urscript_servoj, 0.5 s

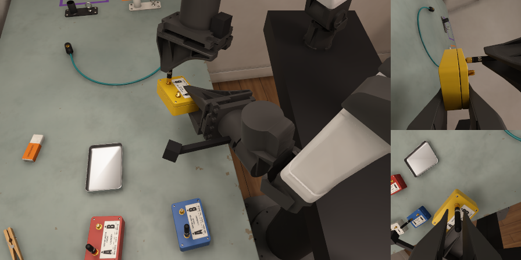R joints 32 13 91 62 83 -115, 417 -100 181, 14 23 -96, -51 -82 -27, 22. L joints 48 30 142 -74 73 -105, 383 -71 125, 42 -90 -15, -13 -22 97, 28. Camera 381 296 559, -2 -56 -83, -100 2 1
servoj([0.5556, 0.2211, 1.5913, 1.0822, 1.4465, -2.0144]) # right
rq_move(179) # right
servoj([0.8371, 0.5300, 2.4843, -1.2884, 1.2778, -1.8263]) # left
rq_move(161) # left

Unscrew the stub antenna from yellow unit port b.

servoj([0.5541, 0.3594, 1.3870, 1.1583, 1.4455, -1.3600]) # right
servoj([0.8371, 0.5299, 2.4842, -1.2884, 1.2885, -1.8225]) # left
rq_move(195) # left
